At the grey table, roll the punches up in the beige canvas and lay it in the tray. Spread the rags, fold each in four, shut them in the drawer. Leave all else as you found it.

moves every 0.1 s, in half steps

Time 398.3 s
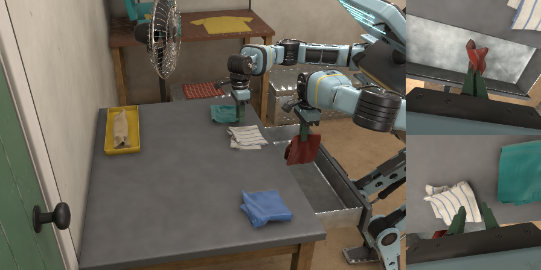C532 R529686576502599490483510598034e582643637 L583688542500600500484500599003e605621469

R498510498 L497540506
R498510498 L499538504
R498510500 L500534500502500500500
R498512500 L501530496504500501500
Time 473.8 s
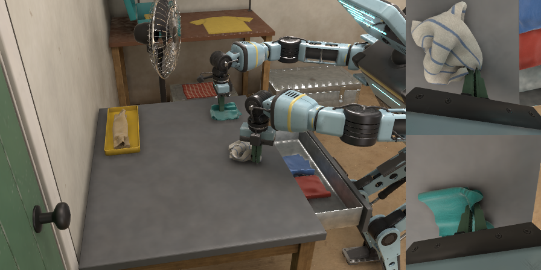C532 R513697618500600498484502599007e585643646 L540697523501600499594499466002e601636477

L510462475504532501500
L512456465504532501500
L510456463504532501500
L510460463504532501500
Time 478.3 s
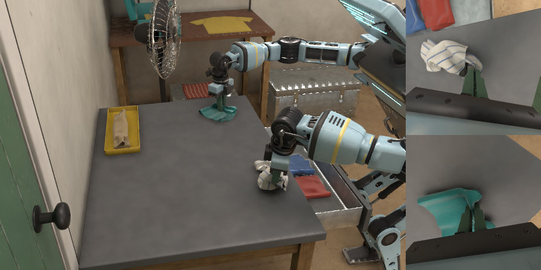C532 R513697617501600499566500575006e585643645 L548683479496598519476518404002e619635436

R500506502502534498500
R500504502502532498500
R502496500502520498500
R503486496
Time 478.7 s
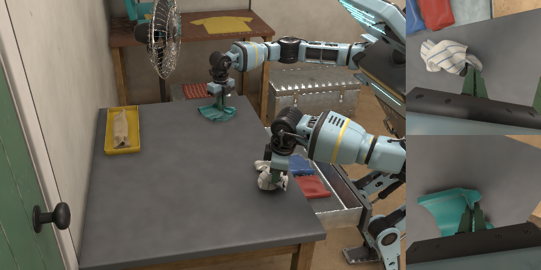C532 R513696617502600500580498559006e584643644 L548683479496598519476518404002e619635436

R502470490
R502458486
R503454484502500500500
R505454483
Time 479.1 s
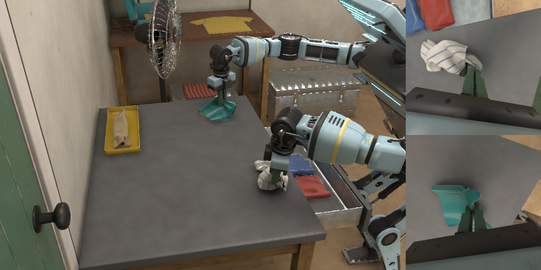C532 R514687614502600501580498559006e584639643 L548683479496598519476518404002e619635436

R505452481
R507450481
R512448480
R514444478
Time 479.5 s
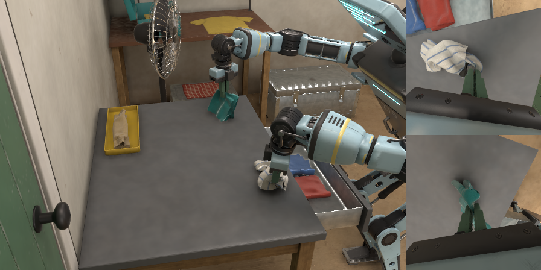C532 R516676610502600501580498559006e584634642 L548683479496598519476518404002e619635436

R516448476
R517452472
R519462473
R520472475
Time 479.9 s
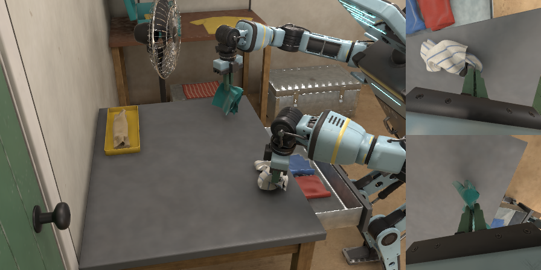C532 R520666604502600501580498559006e584629641 L548683479496598519476518404002e619635436

R513486486
hold
hold
hold
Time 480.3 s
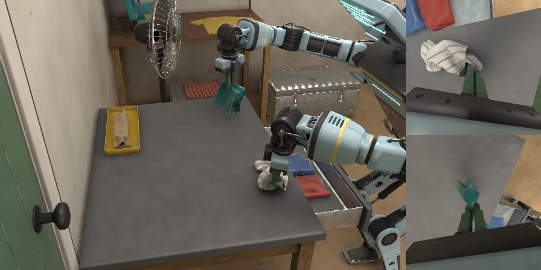C532 R521665603502600501580498559006e584628641 L548683479496598519476518404002e619635436

hold
R503500496
R514498486
R526494478e506490513
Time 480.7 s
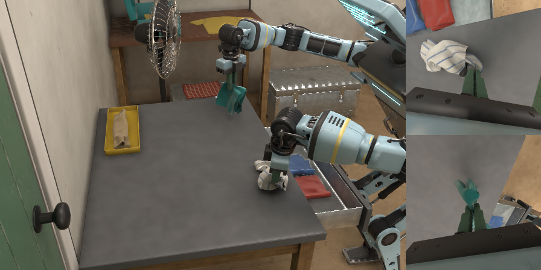C532 R523665601502600501580498559006e585628642 L548683479496598519476518404002e619635436

R537492474
R545494473
R552494470
R554494468
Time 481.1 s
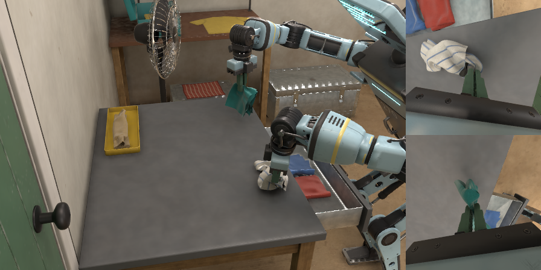C532 R533663595502600501580498559006e586627646 L548683479496598519476518404002e619635436

R558496469
R560496469
R558496469500502500500
R559496465
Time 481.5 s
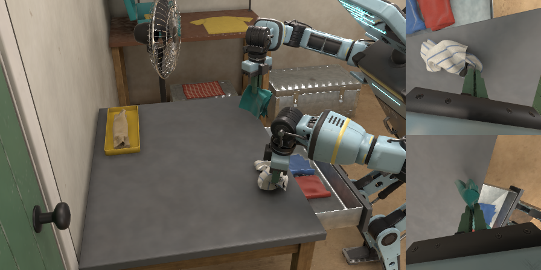C532 R547663588501600501581498559006e588627649 L548683479496598519476518404002e619635436

R557498465
R553500464
R551500460
R552500458
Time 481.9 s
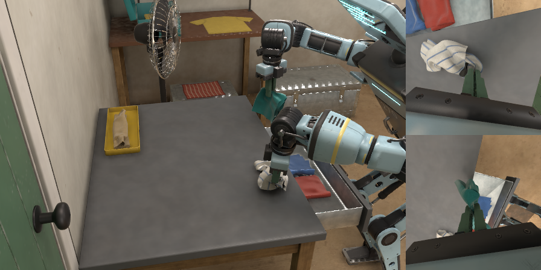C532 R558663579501600501581498559006e587626648 L548683479496598519476518404002e619635436

R554500456e495490483
R554502454e493488479
R555502452e491488470
R551502452
